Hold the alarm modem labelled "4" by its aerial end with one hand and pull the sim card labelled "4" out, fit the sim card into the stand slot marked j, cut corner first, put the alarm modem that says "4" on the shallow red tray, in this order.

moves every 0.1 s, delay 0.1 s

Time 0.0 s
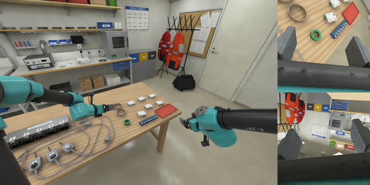C533 R569610353494549587407529477094 L443622387550545574586463465094

hold
R497501504499498499500 L505503504500502501500
R492502510499494497490 L514509509501506503497
R485504517498490496500 L524516516501511505500
R480504522497487494492 L532521521501515507496
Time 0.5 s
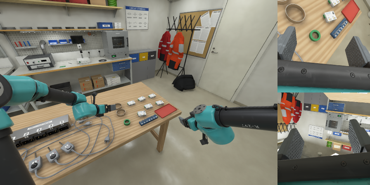C533 R567610356490551586409531471084 L447624389553546571585466459091

R478506525497485493500 L536523524501516508500
R477507525497484493492 L536524524501517509500
R477507524497485494500 L536524524502517509500
R477507524498485494493 L536524524502516508496
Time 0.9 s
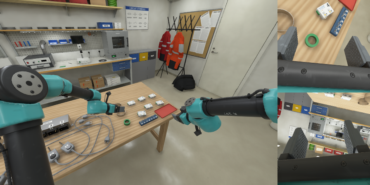C533 R557613367477556579422538451069 L463634400563552557575477439090

R479507521498486494500 L533521521501515507500
R484506516498489495500 L525517516501512506500
R487505513499490496500 L521514514501509505500
R485506513499490496493 L522515515501510505500
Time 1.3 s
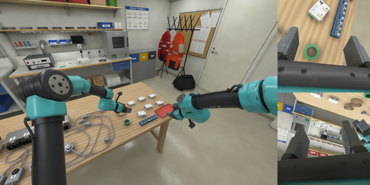C533 R549616375468561572436542436062 L476643408568558545563485424086

R482508516499488496500 L527518518501513507500
R478511520499485495493 L533523522501515508497
R477512520499484495500 L536524524502516508500
R477513520499484495493 L535524524502517509495
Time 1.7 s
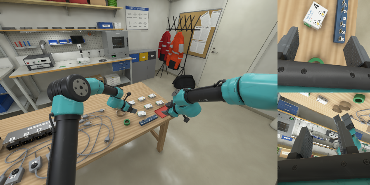C533 R541620383459565564453545424048 L488652417570564532547492412083

R478514519499484494500 L535524524502517509500
R477515518499483494493 L534523523502515508500
R477516517499483495500 L526519518501512506500
R478517517499484496496 L519514513501509505500
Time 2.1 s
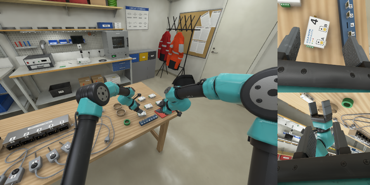C533 R529628392450571550481547414034 L504663427567573515523499403081

R482513513500488497500 L509506506
R488509509500492498500 L503502502500501500500
R494504504500495499500
L500500500
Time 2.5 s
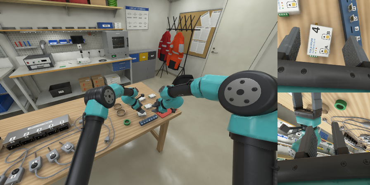C533 R524632396446573543494547412030 L506664429566574513519500402081

R500500500
L500500500
R500500500
hold
L503503501
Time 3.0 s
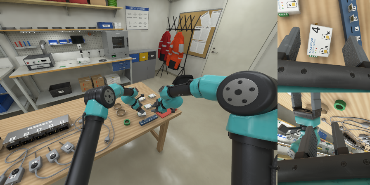C533 R524632396446573542495547412030 L506664429566574513519500402081

L508509502
L513516504
L517521505500501500495
L517522505
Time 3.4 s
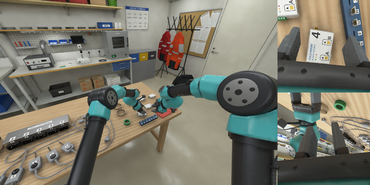C533 R524632396446573542494547412030 L511670431566574512519500402077

L514520504500500500493
L510516502
L507514501
L503510500
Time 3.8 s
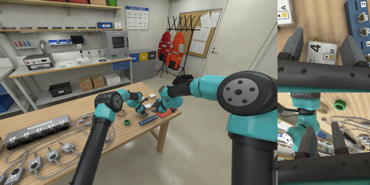C533 R524632396446573542494547412030 L516677432566574512519500402070

hold
L500500500
L500500500500500500471
L500500500
hold
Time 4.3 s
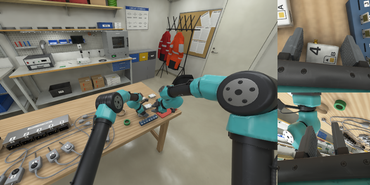C533 R524632396446573542494547412030 L516679432566574512519500402070

hold
hold
hold
hold
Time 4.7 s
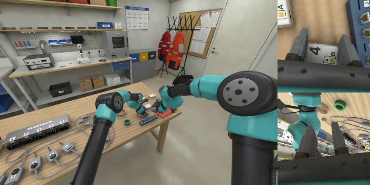C533 R524632396446573542494547412030 L516679432566574512519500402055

hold
L499489500
L496476500
L489468505497496499500
R499500501 L483466510493492497500
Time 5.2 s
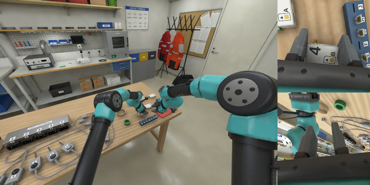C533 R524632396446573542494547412030 L514670433566574513521498402055

R493499507503498498500 L479472513490489496500
R486497513506495496496 L479478514489488495500
R479497520509493494500 L479482515489488495500
R474495525511492493495 L479482516490487495500
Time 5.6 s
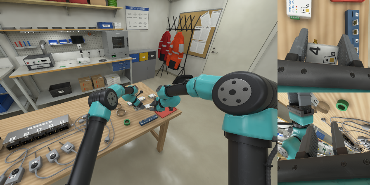C533 R520631400446572544501552415026 L506661438569572513535483408055

R472495528511491492500 L479483516490487495500
R472495528511490492497 L479483516490487495500
R471495528512490492500 L480482516489488495500
R472494527512491492497 L480482515489488495500
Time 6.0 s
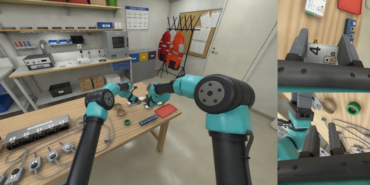C533 R508629412448571548519564426019 L497653445571569515550467420055

R471495528512491492500 L479482515489487495500
R471495528512490492500 L479482515490487495500
R471495528512490492500 L479483516490487496500
R471496528512491492496 L479483516490488496500
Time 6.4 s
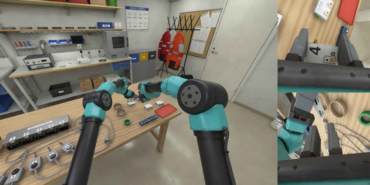C533 R493627425450568554539573445017 L487645452573566519562449440055

R471502525510493494500 L479482516489488495500
R474508521507495496500 L480484515490488495500
R480510515503497498500 L483487512492490496500
R487510509 L488490509494492497500
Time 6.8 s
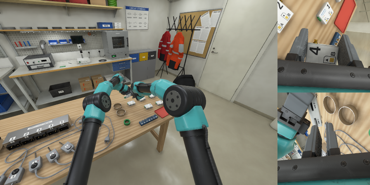C533 R482629434450566556549575456013 L479638458574564522566438459055

L495494505
R498502500
R500500500501500500500
hold
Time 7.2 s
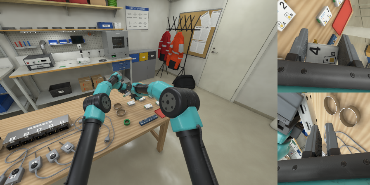C533 R481630435450566556549575456013 L477636460574564523567436463055

L500500500499500500500
hold
hold
R498498503500500500503
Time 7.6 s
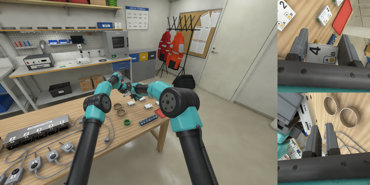C533 R481630435450565557549576456013 L477636460574564522567435464055

R496496508500500500497
R493494512
R491493515
R490494515
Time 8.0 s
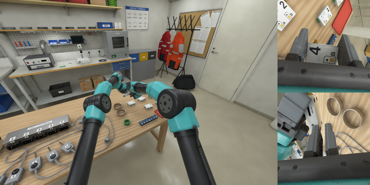C533 R479628439450565557549575456009 L478636460574564522567435463055

R491495514
R492498510
R494502506500500500500
hold
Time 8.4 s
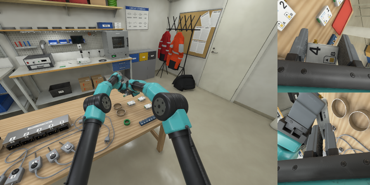C533 R475627444450566556549575456009 L477636460574564522567435463055

hold
hold
R499502501
R498503502500500500491
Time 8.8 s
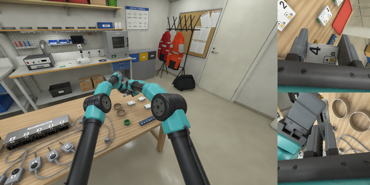C533 R475627445450565556549575456009 L477636460574564522567435463055

hold
hold
hold
hold
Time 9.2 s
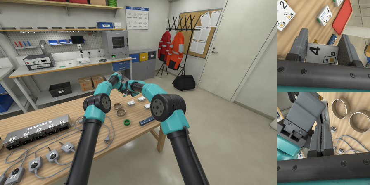C533 R474628445450566556549575456000 L477636460574564522567435463055

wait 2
R501498499
R503496498
R506494497
R509492495
R512488493
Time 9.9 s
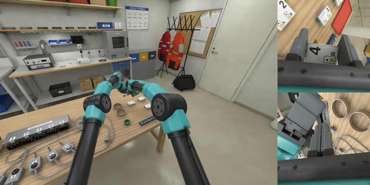C533 R476627444450565557549575456000 L478636460574564522567435464055

R512488493
R507493496
hold
R500500500
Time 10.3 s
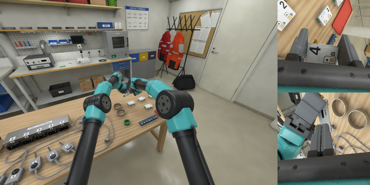C533 R480623442450565557549575456000 L477636460574564522567435463055

hold
R502500499499500500500
R509500496498501498500
R517502493497502496500
R524511491494504492500
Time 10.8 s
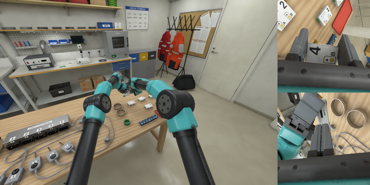C533 R482623441452568556550574454000 L477636460574564522567435463055

R529521489491506489500
R530525489490507488500
R531524489490507487500
R531525489489507487500
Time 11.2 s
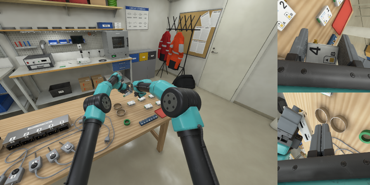C533 R493630437465579551555561443000 L477636460574564522567435463055

R531525488489507487500
R530525489490506488500
R531525488490506488500
R531524488490507487500
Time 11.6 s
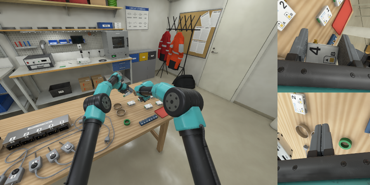C533 R506641432486591540558540429000 L477636460574564522567435463055

R530523488490507487500
R531524488489507487500
R531524488489507488500
R529525489491506489500
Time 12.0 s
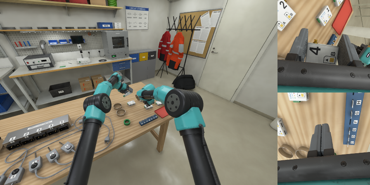C533 R520652427507596525556517419000 L477636460574564522567435463055

R528526490492505490500
R520522494495503494500
R511516497498502497500
R505509499
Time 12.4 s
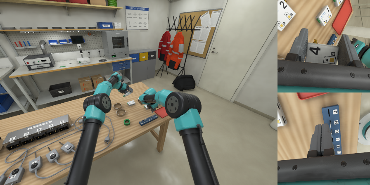C533 R531662423521597513551501414000 L477636460574564522567435463055

hold
hold
hold
R504503501500499500500
R509506503
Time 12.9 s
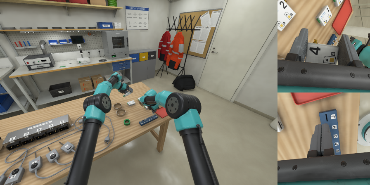C533 R532664423522597513550500414000 L477636460574564522567435463055

R512509504
R511510503
R509509502
R505507501
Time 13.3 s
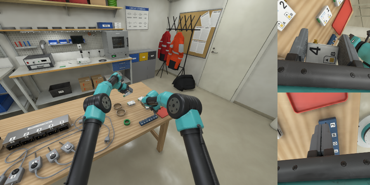C533 R536668424522597513551500414000 L477636460574564522567435463055

R502504500
hold
R500500500
hold
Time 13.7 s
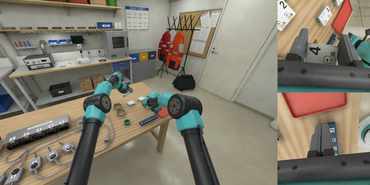C533 R538670424522597513551500414000 L477636460574564522567435463055

hold
R499501500
R499502500
R499503500
R500503500
R500503499
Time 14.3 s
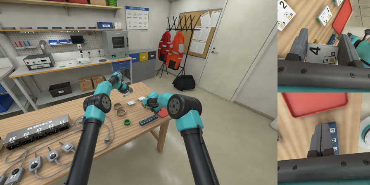C533 R538671424522597513551500414000 L477636460574564522567435463055

R499503499
R499503500
R500503500
R500503500
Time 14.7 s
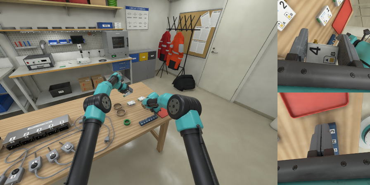C533 R537672424522597513551500414000 L477636460574564522567435463055

hold
hold
R500501500500499501514
hold
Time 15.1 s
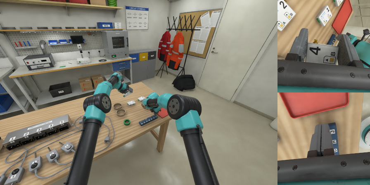C533 R537672424522597513551500414000 L477636460574564522567435463055

R500500500500500500500
hold
hold
hold
R500499500 L501500499501500500500
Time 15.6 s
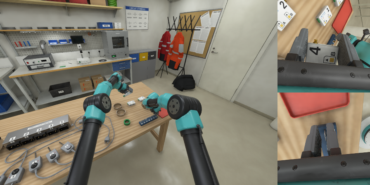C533 R537672424522597513551500414014 L477636460574564522567435463055

R500492500 L510504496503502502500
R502484499500500500503 L522507491505504504500
R509478493502500500500 L535512487508505506500
R517475486504499500500 L542513484510506507500
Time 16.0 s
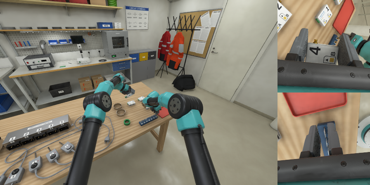C533 R539666423522597514551501414017 L486640456572566524568442455055

R527479479506498500500 L546515482510507508500
R534485474507498501500 L546515482511508508500
R538487470508498501500 L547516481511508508500
R538488470508498501500 L546516482511508508500
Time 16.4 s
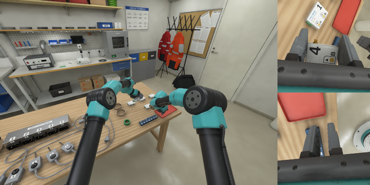C533 R553659413521595525554510416017 L506647448567570527568459439055

R538488470508498501500 L546515482511507508500
R538488471508499501500 L546515482511507508500
R537488471508499500500 L546515483511507508500
R538489470508498500500 L547516483511508508500
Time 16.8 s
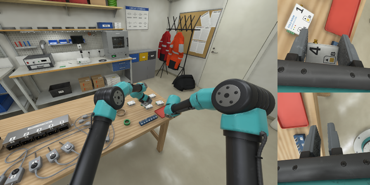C533 R567654401520591535555520419017 L524652442562572531565476428055

R538488470508498501500 L547516482511508508500
R538488471508498501500 L545514483511507508500
R537488471508498501500 L537512486509505506500
R537488471508498501500 L527509489506504505500
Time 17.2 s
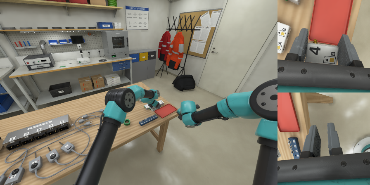C533 R583649389518586547557529424017 L543659434557573536558495419055

R530490476507498501500 L513504495
R522494483505498501500 L505501498501501501500
R510497492
hold
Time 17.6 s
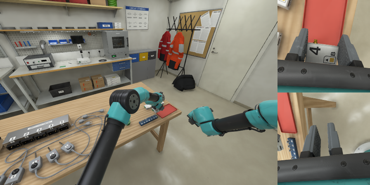C533 R595645379516582555559537428017 L549661432556574538555501417055

hold
hold
L508502506
L518504512
L529507518
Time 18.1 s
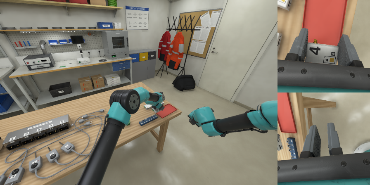C533 R595645379516582555559537428017 L551661434556574538555500417055

L535507522
R501500500 L536509522
L533508522
L528513518
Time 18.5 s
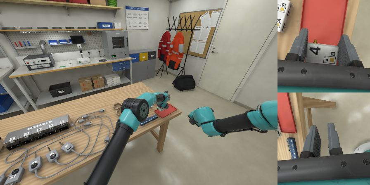C533 R595645379516582555559537428017 L564664442556574537555500417055

L521519513500500499500
L512523508
L505525504
L501519501
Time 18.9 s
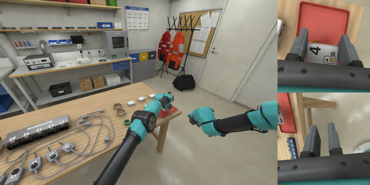C533 R595645379516582555559537428017 L573672448556574537555500417055

L500513500
L499506500
hold
hold
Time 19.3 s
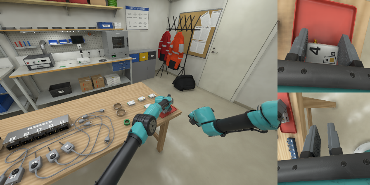C533 R595645379516582555559537428017 L573678448556574537555500417055

L500501500500500500512
hold
hold
hold
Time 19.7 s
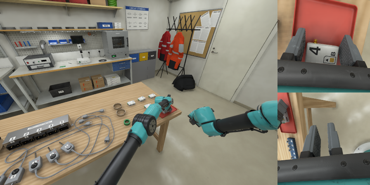C533 R595645379516582555559537428017 L573678448556574537555500417067

L500499500
L498491499
L496479497500500500505
L489468492
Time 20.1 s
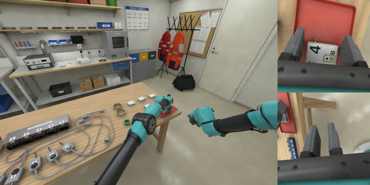C533 R595645379516582555559537428017 L572675448556574537555500417067

L480463486500500500506
L473460482
L471461480
L473466482
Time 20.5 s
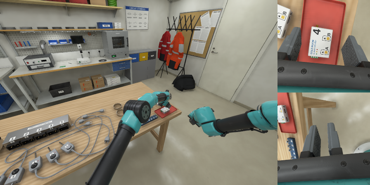C533 R595645379516582555559537428017 L562657440556573538556500417078

L479475486
L488486492
L495494497499500500503
L499500499
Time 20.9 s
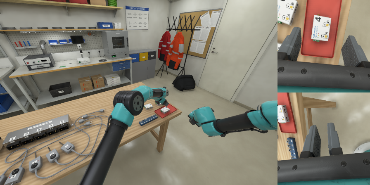C533 R595645379516582555559537428017 L556650436556573538556500417078

hold
hold
hold
hold
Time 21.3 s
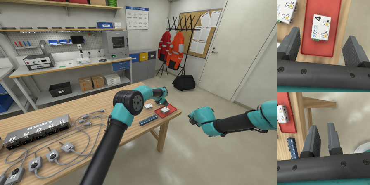C533 R595645379516582555559537428017 L555650436556574537556499417081

hold
hold
hold
hold
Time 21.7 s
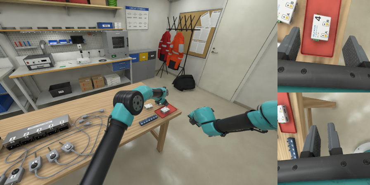C533 R595645379516582555559537428017 L555650436556574537556499417081

done
